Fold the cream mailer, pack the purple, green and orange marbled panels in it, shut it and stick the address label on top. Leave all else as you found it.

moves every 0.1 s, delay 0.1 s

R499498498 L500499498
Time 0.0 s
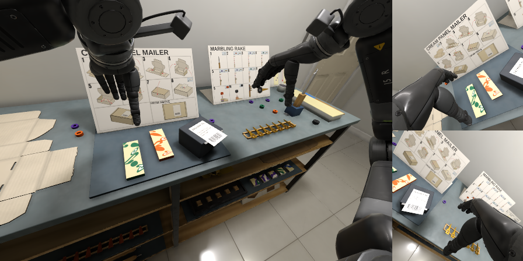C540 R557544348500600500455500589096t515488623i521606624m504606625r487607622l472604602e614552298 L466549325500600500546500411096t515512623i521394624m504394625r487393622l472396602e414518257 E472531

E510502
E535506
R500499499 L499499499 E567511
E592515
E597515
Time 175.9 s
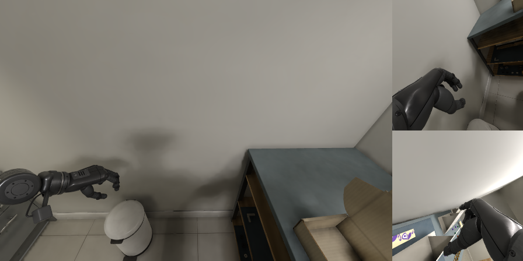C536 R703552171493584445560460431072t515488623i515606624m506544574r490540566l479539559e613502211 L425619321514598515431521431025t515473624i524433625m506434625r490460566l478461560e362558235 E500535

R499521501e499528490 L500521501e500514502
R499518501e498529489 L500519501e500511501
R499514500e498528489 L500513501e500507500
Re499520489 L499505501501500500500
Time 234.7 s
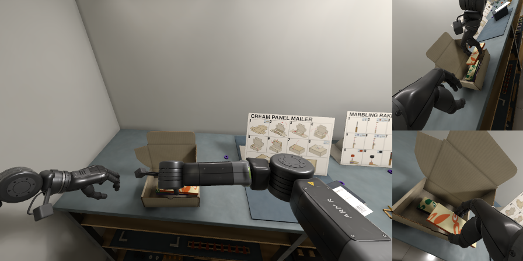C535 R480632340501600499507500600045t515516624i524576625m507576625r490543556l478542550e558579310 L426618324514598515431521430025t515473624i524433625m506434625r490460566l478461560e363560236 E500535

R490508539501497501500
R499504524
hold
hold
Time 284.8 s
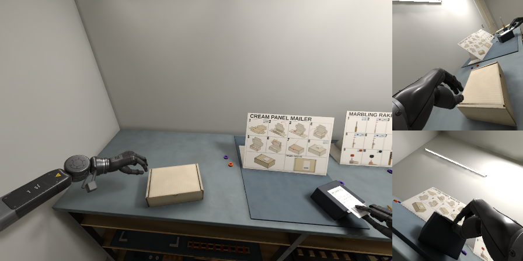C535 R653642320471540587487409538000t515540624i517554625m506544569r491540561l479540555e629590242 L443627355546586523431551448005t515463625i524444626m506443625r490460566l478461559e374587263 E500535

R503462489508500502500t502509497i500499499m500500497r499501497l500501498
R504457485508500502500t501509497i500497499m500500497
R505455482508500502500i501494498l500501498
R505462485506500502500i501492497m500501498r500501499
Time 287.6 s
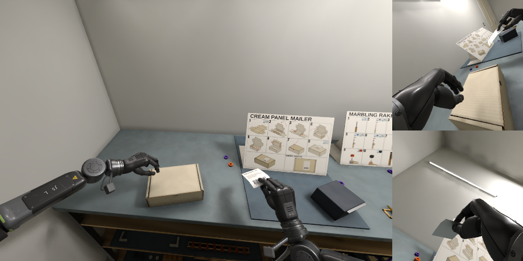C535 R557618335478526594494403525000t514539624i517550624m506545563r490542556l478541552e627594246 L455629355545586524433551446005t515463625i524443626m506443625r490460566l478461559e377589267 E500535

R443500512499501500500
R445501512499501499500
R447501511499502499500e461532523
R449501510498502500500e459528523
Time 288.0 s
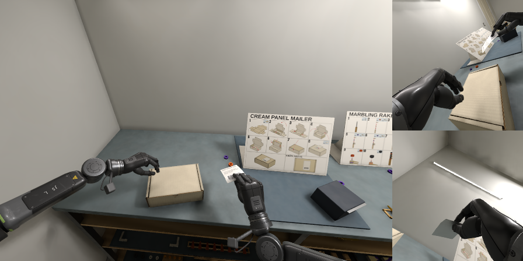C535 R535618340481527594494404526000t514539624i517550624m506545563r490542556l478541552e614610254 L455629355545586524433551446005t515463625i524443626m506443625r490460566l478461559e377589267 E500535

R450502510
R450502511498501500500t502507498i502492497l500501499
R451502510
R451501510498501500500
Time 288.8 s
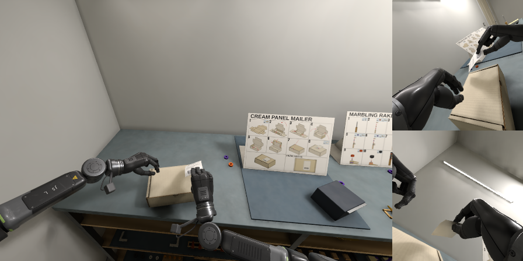C535 R495621349485531594494405530000t515539624i518550624m506545563r490543556l478542551e579626269 L455629355545586524433551446005t515463625i524443626m506443625r490460566l478461559e377589267 E500535

R455502509498501500500e453503510
R470500505
hold
R501499499
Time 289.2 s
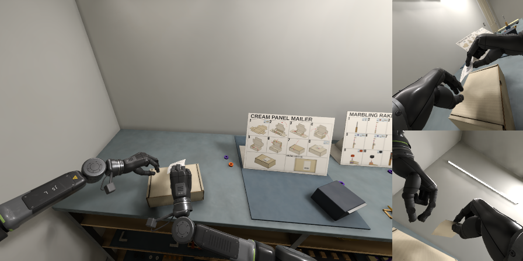C535 R478621352487533594495405532000t515539624i518550624m506545563r490543556l478542551e562627273 L456629355545586524433551446005t515463625i524443626m506443625r490460566l478461559e378588267 E500535

hold
hold
hold
L500499499
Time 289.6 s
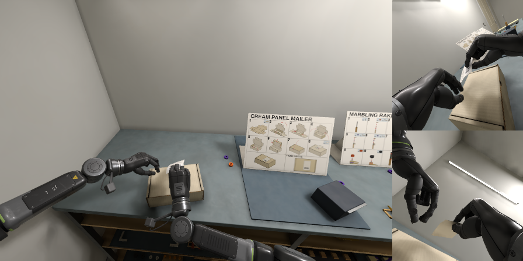C535 R478621352487533593495406532000t515539624i518550624m506545563r490543556l478542551e561627273 L456629355545586524433551446005t515463625i524443626m506443625r490460566l478461559e377588267 E500535

R501499498 L499500499
hold
hold
hold
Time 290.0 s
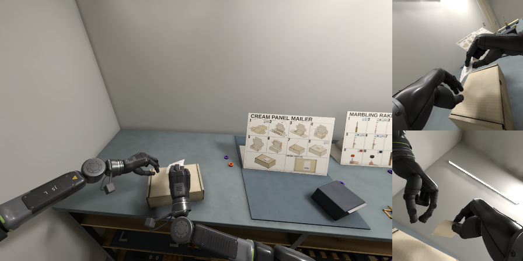C535 R478621352487533593495406533000t515539624i518550624m506545563r490543556l478542551e562627273 L455629355545586524433551446005t515463625i524443626m506443625r490460566l478461559e378589267 E500535

R501504499499502508500 L501499501
R500510499497504515500 L501500502
R498515498495504518500 L501500502
R499515497495504516500 L501500502
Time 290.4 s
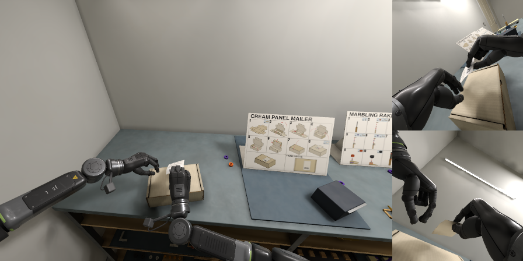C535 R478623352486533593504406534000t515539624i518550624m506545563r490543556l478542551e559629271 L455630356545586524433551446005t515463625i524443626m506443625r490460566l478461559e378589267 E500535

R501516496494503511500 L501500502
R501517494493502505500 L502500503
R502518493492501501500e498503494 L503500503
R502517492492501500500 L505500504
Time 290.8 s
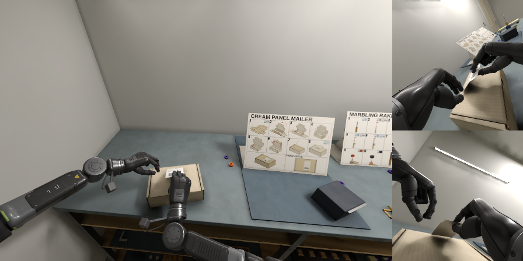C535 R478630351484538591520411541000t515539624i518550624m506545563r490543556l478542551e555631267 L455630357545586524433551446005t515463625i524443626m506443625r490460566l478461559e379590268 E500535

R502515492492500499500 L509500507
R502513492492500499500 L513501510
R502508495 L518502512
L523502512
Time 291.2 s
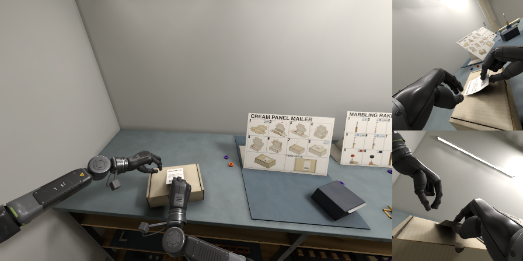C535 R478637348484548586520416550000t515539624i518550624m506545563r490543556l478542551e555632265 L458631360545586524433551446005t515463625i524443626m506443625r490460566l478461559e381591271 E500535

L527502510
L530503507
L529505503
L528508500
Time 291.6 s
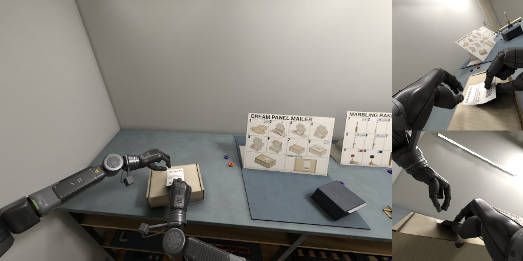C535 R478638347485550586520417552000t515539624i518550624m506545563r490543556l478542551e555632264 L468632364545586524433551446005t515463625i524443626m506443625r490460566l478461559e386592277 E500535

L520512498
L513516497
L506519497
L504519497
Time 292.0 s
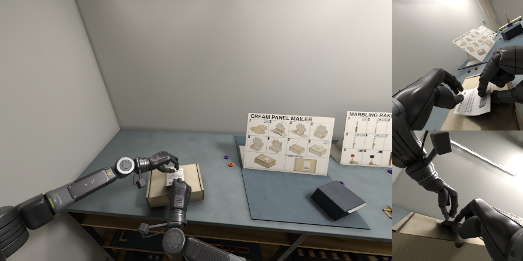C535 R478638347485549586520417552000t515539624i518550624m506545563r490543556l478542551e554632264 L475637364545586524433551446005t515463625i524443626m506443625r490460566l478461559e390594281 E500535

L502512498
Lt499505501
Rt502508497i500491496 Lt499509502
Lt499511503
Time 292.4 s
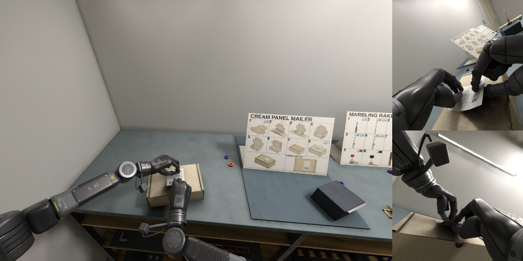C535 R478638348485549586520417552000t515539624i518550624m506545563r490543556l478542551e555632265 L476641364546585525433551446000t516456622i524443626m506443625r490460566l478461559e392597280 E500535

Lt499513503
L502506499t499514504
L502508499t498515504
R501499499 L502510498t498516504
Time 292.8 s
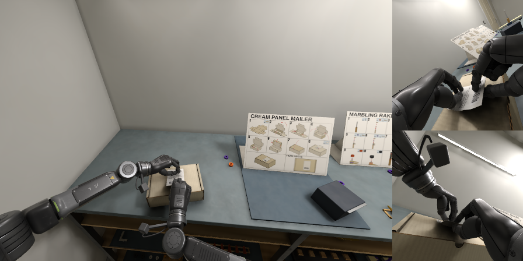C535 R478638348485549586520417552000t515539624i517550624m506545563r490543556l478542551e555632264 L476641364546585525433551446000t516457622i524443626m506443625r490460566l478461559e392597280 E500535

L502511498t497517504
Lt497519505
L503511498t497521505
Lt496522505
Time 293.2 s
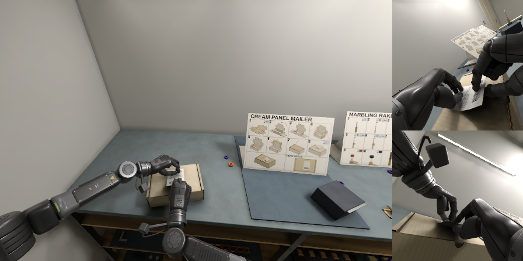C535 R478638348485549586520417552000t515539624i517550624m506545563r490543556l478542551e555632265 L476641364546585525433552446000t517456622i524443626m506443625r490460566l478461559e392598280 E500535

Lt496524505
Lt496525505
Rt502507498i501494497 Lt496526505
R501498499t500502499i500498499 L502513498t496527504
Rt500499500i500501500 Lt495528504
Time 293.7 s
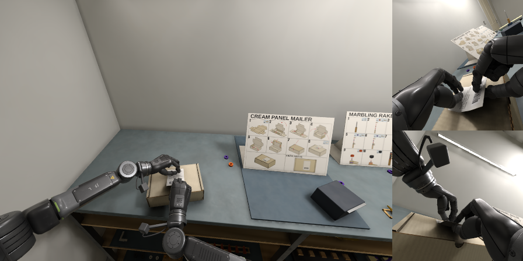C535 R478638348485549586520417552000t515539624i517550624m506545563r490543556l478542551e555632265 L476641365546585525434552446000t516458623i524443626m506443625r490460566l478461559e392598281 E500535

R501497499t500499500i500501500 Lt495529504
Rt500498500i500502500 Lt495530504
R501497500i499503500 Lt495531504
Rt500496500i499506501m500500502r500499501l500499501 Lt495532504
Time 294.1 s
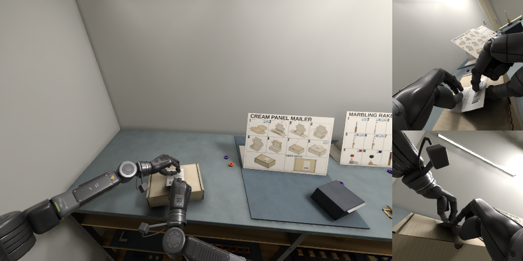C535 R478638348485549586520417551000t514536625i517551624m506545563r490543556l478542551e555632265 L476641365546585525434552446000t516459623i524443626m506443625r490460566l478461559e392598281 E500535

R501498497t501496499i499507501m500498504r500497503l501497503 Lt495532504
R502499493i499507501m500499507r500498506l501497504 Lt495533504
R502499490m500500504l501499505
R501499488m500500502r500500503l500500503 Lt494532503
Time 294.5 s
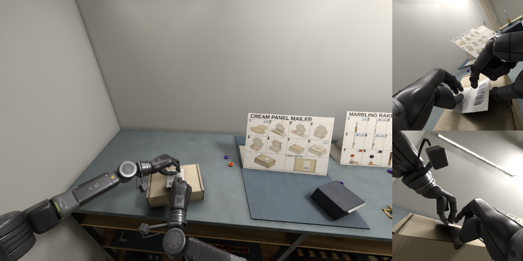C535 R479638347485549586520417551006t515530624i516558625m506543569r490540560l479539554e555633264 L477640365546585525434552446003t516461624i524443626m506443625r490460566l478461559e392598280 E500535

R501499487m500500502r500500502l500499503
R501499485t501502499i500501500m500501503r500500502l500499502 L501514497
R502498482m500501503r500500502 L501513497t492532502
R502498481m500500502r500500502l501500502
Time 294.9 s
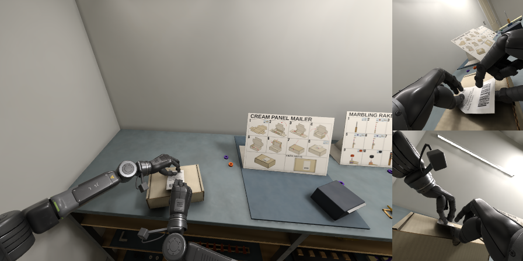C535 R479638343485549586520416551006t515531624i516560625m506544571r490540564l478538558e556633262 L476640364546585525434552446005t518463624i524443626m506443625r490460566l478461559e392597281 E500535

R503498478t500502500m500500502r500500502e507503491 Lt491529502
R502499477l500501501 L500514500t489527502
R503500486499500500500m500500501 L501513499
Rt499501500 L500513499t491526502
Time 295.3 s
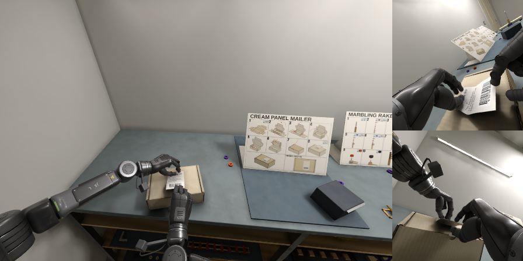C535 R480638336485549586520417551005t516533624i516561625m506544574r490540566l479539559e558635260 L477640365546585525434552446006t515465624i524443626m506443625r490460566l478461559e392597281 E500535

Rt499500500 Lt492525502
Lt492524502
hold
R501500501 Lt493523502
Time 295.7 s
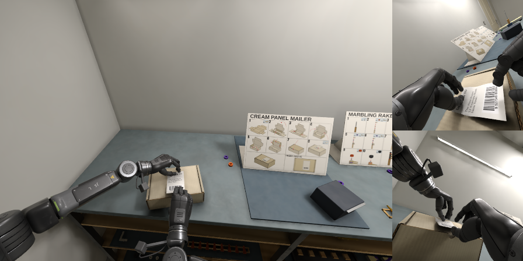C535 R480638335485550585520417552004t515533624i516561625m506544574r490540566l478539559e558635259 L477640364546585525434552446006t515464624i524443626m506443625r490460566l478461559e392597281 E500535

Lt493523502
R502500502500499499500t500499500i500501500 Lt493522502
R509498504499493497500 L500513500
R518496506498486495500 Lt493522503
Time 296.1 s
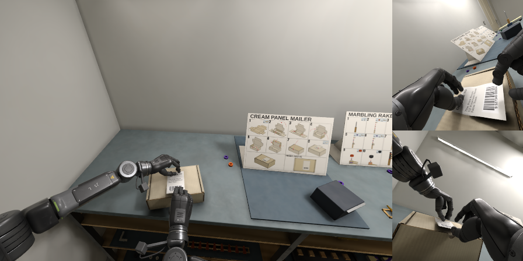C535 R480637335484550585519417552005t515532624i516561625m506544574r490540566l478539559e559635259 L477640364546585525434552446005t515463624i524443626m506443625r490460566l478461559e392597281 E500535

R524494507497482493500 Lt493522503
R524494508497482492500 Lt493522503
R522495512496482492500
R521495516495483491500 Lt493521503
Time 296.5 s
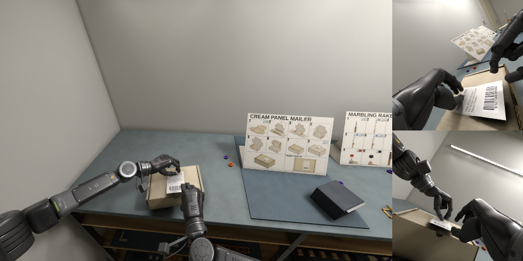C535 R488636337471555578498418557006t515532624i516561625m506544574r490540566l478539559e576631262 L476640364546585525433552446005t515463624i524443626m506443625r490460566l478461559e391597281 E500535

R521496521493484490500
R520498525493485489500
R519500528493486489500 Lt493521502
R517501526493487490500
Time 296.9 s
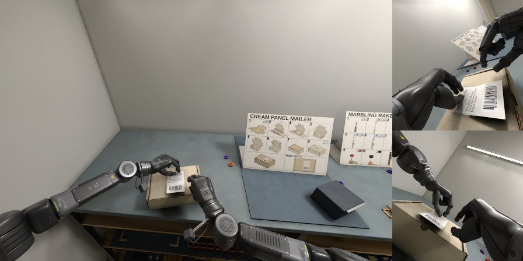C535 R495635345464566566474425561006t515532624i516561625m506544574r490540566l478539559e592620270 L476640364546585525433552446004t515463624i524443626m506443625r490460566l478461559e391597281 E500535

R514504522494489492500 Lt493520502
R511509516495493494500
R505515509497496497500
R502516505
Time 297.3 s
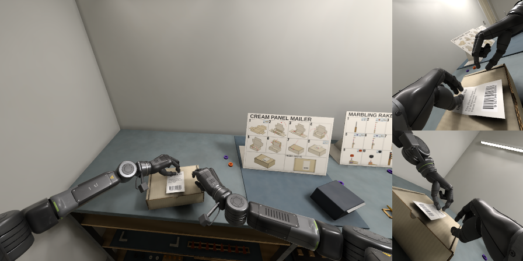C535 R500637351463574556459433562006t515532624i516561625m506544574r490540566l478539559e599609278 L476640364546585525433552446004t515463624i524443626m506443625r490460566l478461559e391597281 E500535

R500512502
Lt493519503
Rt500495501
Rt500494502
Rt500493502
Rt500492502 L499512501
Rt500491502 L496511501
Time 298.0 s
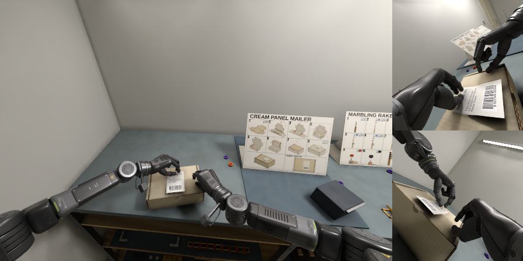C535 R500640352462574556458433561002t515536623i516561625m506544574r490540566l478539559e599610278 L476640364546585525433552446004t515462624i524443626m506443625r490460566l478461559e391597281 E500535

L494509502
Rt499490503 L491508502
Rt499489503 L490506500
Rt498488503 L489505497500499501500
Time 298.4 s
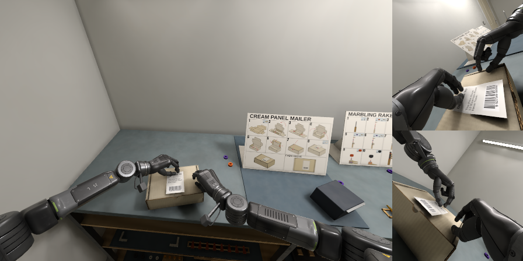C535 R500640351462574556459433561002t516536623i516561625m506544574r490540566l478539559e599610277 L475640364546585525433552446003t517461624i524443626m506443625r490460566l478461559e391597280 E500535

L492505492
Rt498487502 L495506485t493520503
Rt498487502 L499506478
Rt498486502 L502506472t498519503
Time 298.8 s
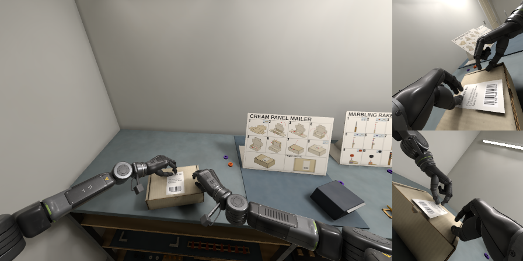C535 R500640351462574556459433561003t516535624i516561625m506544574r490540566l478539559e599609277 L472640362546585526434552446005t511463624i524443626m506443625r490460566l478461559e388596278 E500535

L504507468t502519503
Rt498486502 L505507466t505517502
Rt498486502 L507508469t507516502
Rt498486502 L511508473t509516503
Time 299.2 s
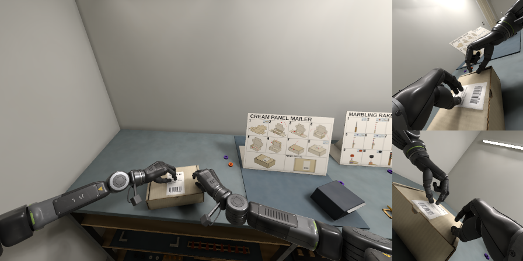C535 R500640351462574556459433561004t515534624i516561625m506544574r490540566l478539559e599609277 L474639351545585527434552446006t506464624i524443626m506443625r490460566l478461559e382591274 E500535

Rt498485502 L517506481498501500500t509515503e501470521
L522506490t509514503e510467531
Rt499485502 L522506502t508512502e516478530
Rt499485502 L517507511t507510502e515497519
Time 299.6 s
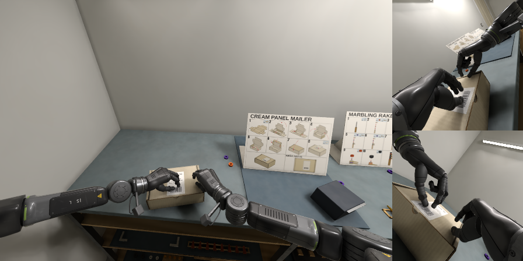C535 R500639352462574556459433561005t515533624i516561625m506544574r490540566l478539559e600609278 L479639345546585526434552446009t513467625i524443626m506443625r490460566l478461559e382580281 E500535

L510507519t505509501e513518507
Rt499485502 L504507525t501507501e510532497
Rt499484502 L498507530t498506501e511538493
L496506532t496506501e513536494
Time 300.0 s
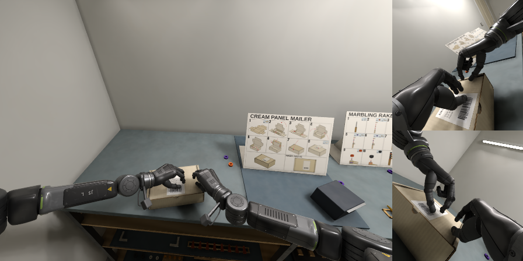C535 R500639352462574556459433561005t515533624i516561625m506544574r490540566l478539559e599609278 L483640351545586525433551446009t524468625i524443626m506443625r490460566l478461559e386582285 E500535

R501506501t499483503 L494506532t494506502e515529498
L495506531t493506502e516523502
L496505525t491506502e514516503
L497506514t489507501
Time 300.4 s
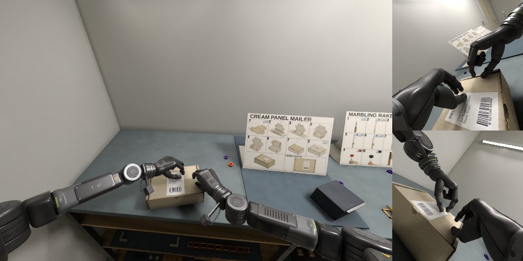C535 R500639352462574556459432561005t515533624i516561625m506544574r490540566l478539559e599610277 L481640362546586524433551446006t524464625i524443626m506443625r490460566l478461559e392592284 E500535

Lt488508501
Rt498482502 Lt487508501
Lt489509501
R501504500t498478502i499504501 L498502501t490513501i500497500m500497500
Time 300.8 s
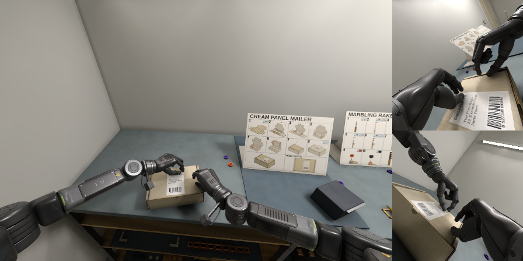C535 R500639352462574556459432561005t515533624i516561625m506544574r490540566l478539559e599610277 L481640366546585524433551446003t517461624i524443626m506443625r490460566l478461559e393594285 E500535

R505490498t498471500i499510500 L493489497t492520501i500491500m500492500
R511475493t498463499i499515500 L486474492500499501500t494529501i500486500m500487500
R524467486t499466497 L474469481500497500500t498530499i500486500m500486500
R537468478i500506500 L464472472500496500500t504509500
